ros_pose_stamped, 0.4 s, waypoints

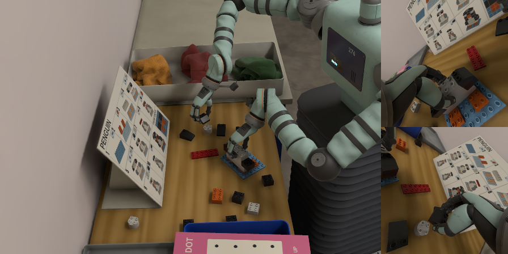R 479 -229 74, 0 0 -100, 95 30 0, 26, tips 12 18 105, 21 56 106, 5 57 105. L 427 -28 59, 1 -1 -100, -97 -26 -1, 26, tips 12 -20 104, 20 -58 105, 6 -58 103. Base. Camera 857 950 1083, -21 -73 -65, -94 33 -7
right_pose: {position: {x: 0.4786, y: -0.2291, z: 0.0736}, orientation: {x: 0.592, y: 0.806, z: -0.001, w: 0.002}}
right_gripper: {position: 0.0258}
right_thumb: {thumb_x: 0.0123, thumb_y: 0.0181, thumb_z: 0.1045}
right_index: {index_x: 0.0206, index_y: 0.0560, index_z: 0.1056}
right_middle: {middle_x: 0.0055, middle_y: 0.0569, middle_z: 0.1052}
left_pose: {position: {x: 0.4266, y: -0.0276, z: 0.0588}, orientation: {x: -0.793, y: 0.609, z: -0.007, w: 0.002}}
left_gripper: {position: 0.0256}
left_thumb: {thumb_x: 0.0123, thumb_y: -0.0197, thumb_z: 0.1040}
left_index: {index_x: 0.0201, index_y: -0.0578, index_z: 0.1049}
left_middle: {middle_x: 0.0060, middle_y: -0.0580, middle_z: 0.1032}
base: {forward: 0.0000, left: 0.0000, turn_left: 0.000}

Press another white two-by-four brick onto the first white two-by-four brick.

right_pose: {position: {x: 0.4800, y: -0.2292, z: 0.0732}, orientation: {x: 0.592, y: 0.806, z: -0.001, w: 0.001}}
right_gripper: {position: 0.0113}
right_thumb: {thumb_x: 0.0151, thumb_y: 0.0441, thumb_z: 0.0958}
right_index: {index_x: 0.0183, index_y: 0.0413, index_z: 0.1008}
right_middle: {middle_x: 0.0049, middle_y: 0.0458, middle_z: 0.1013}
left_pose: {position: {x: 0.4267, y: -0.0275, z: 0.0623}, orientation: {x: -0.796, y: 0.605, z: 0.000, w: -0.004}}
left_gripper: {position: 0.0265}
left_thumb: {thumb_x: 0.0125, thumb_y: -0.0186, thumb_z: 0.1041}
left_index: {index_x: 0.0202, index_y: -0.0591, index_z: 0.1050}
left_middle: {middle_x: 0.0058, middle_y: -0.0594, middle_z: 0.1037}
base: {forward: 0.0001, left: -0.0005, turn_left: 0.001}
